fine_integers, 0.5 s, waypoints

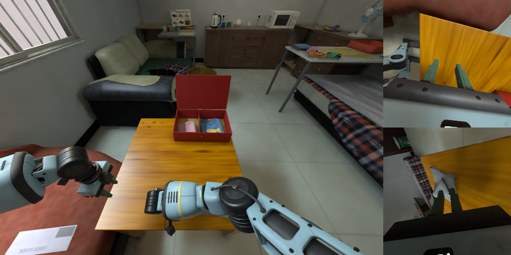R 377 -34 584, 10 -80 -59, -2 59 -81, 16. L 410 326 693, 0 -8 -100, 100 -1 0, 41. Base. Head 0 45. Camera 220 0 1234, 71 0 -71, 0 -100 0
37665,-3386,58409,-967,27306,-13875,1555,41014,32560,69256,21877,21748,-783,4062,0,0,0,12,7869

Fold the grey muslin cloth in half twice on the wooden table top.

37677,-3080,59050,-1046,27316,-13776,1555,41041,32556,69239,21877,21748,-783,4062,2,0,-8,34,7869
